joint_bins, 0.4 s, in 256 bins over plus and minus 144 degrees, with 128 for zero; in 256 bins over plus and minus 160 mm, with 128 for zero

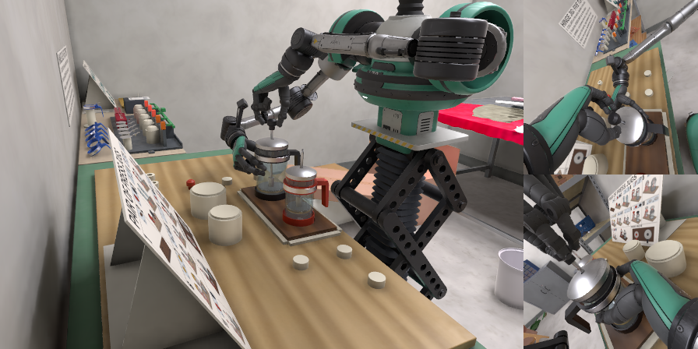R joints 23 39 -35 90 117 -65 -8, 391 -53 121, -60 72 -34, 77 64 -1, 78, tips 14 0 125, 23 96 127, 6 92 126, -10 43 56, -22 41 51. L joints 95 36 -91 120 75 -56 29, 386 -50 243, 1 0 -100, -51 86 -1, 32, tips 15 -23 124, 24 -70 125, 6 -70 125, -10 -40 66, -21 -39 59. Torso joints 326. Base. Camera 799 831 466, -38 -85 -36, -92 40 1

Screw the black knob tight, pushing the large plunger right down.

128 128 128 128 128 128 128 168 128 128 128 128 128 128 128 128 128 128 128 128 128 128 128 128 128 128 128 127 127 130 79 128 127 128 127 130 128 128 129 128 128 128 128 128 128 128 128 128 128 128
